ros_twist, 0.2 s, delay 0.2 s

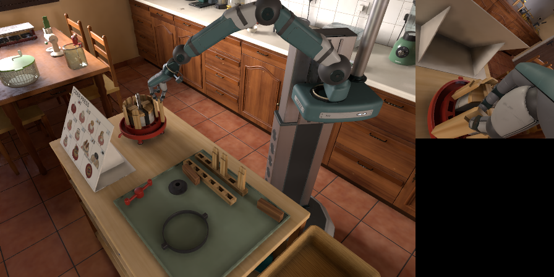R -84 -691 1063, -11 -3 -99, -8 -100 3, 0, tips 16 36 124, 16 56 125, 7 44 67. Base. Camera 1023 -540 1715, -78 4 -63, 7 100 -2

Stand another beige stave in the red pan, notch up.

twist: {linear: {x: -0.076, y: -0.066, z: -0.035}, angular: {x: 0.01, y: -0.01, z: -0.10}}
gripper: {position: 0.000}
thumb: {thumb_x: 0.000, thumb_y: 0.000, thumb_z: 0.000}
index: {index_x: 0.000, index_y: 0.000, index_z: 0.000}
middle: {middle_x: 0.000, middle_y: 0.000, middle_z: 0.000}
cmd_vel: {linear: {x: 0.000, y: 0.000}, angular: {z: 0.00}}
